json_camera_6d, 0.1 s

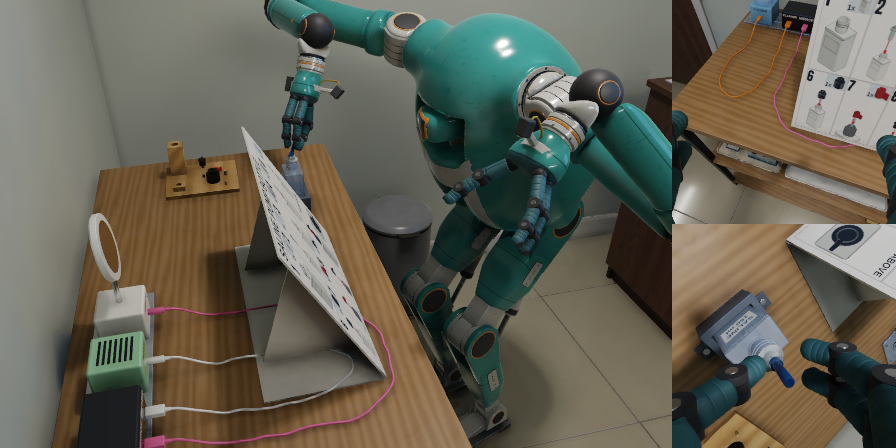R -84 -175 1346, -19 98 10, -28 4 -96, 24, tips 0 -21 146, 12 20 147, -12 20 147. L 214 -10 899, -67 75 -1, -50 -44 75, 126, tips 0 75 145, 12 -74 147, -12 -74 147. Base. Camera 1542, -2 -84 -55
{"right": {"position": [-0.084, -0.175, 1.346], "rotation": [0.941, 0.207, -0.268, -0.283, 0.044, -0.958], "gripper": 0.024, "thumb": [0.000, -0.021, 0.146], "index": [0.012, 0.020, 0.147], "middle": [-0.012, 0.020, 0.147]}, "left": {"position": [0.214, -0.010, 0.899], "rotation": [-0.554, -0.502, -0.664, -0.498, -0.439, 0.748], "gripper": 0.126, "thumb": [0.000, 0.075, 0.145], "index": [0.012, -0.074, 0.147], "middle": [-0.012, -0.074, 0.147]}, "base": [0.000, 0.000, 0.000]}

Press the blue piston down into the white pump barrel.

{"right": {"position": [-0.085, -0.170, 1.348], "rotation": [0.956, 0.174, -0.235, -0.247, 0.052, -0.968], "gripper": 0.015, "thumb": [0.000, -0.015, 0.146], "index": [0.012, 0.014, 0.147], "middle": [-0.012, 0.014, 0.147]}, "left": {"position": [0.214, -0.010, 0.899], "rotation": [-0.554, -0.502, -0.664, -0.498, -0.439, 0.748], "gripper": 0.126, "thumb": [0.000, 0.075, 0.145], "index": [0.012, -0.074, 0.147], "middle": [-0.012, -0.074, 0.147]}, "base": [0.000, 0.000, 0.000]}
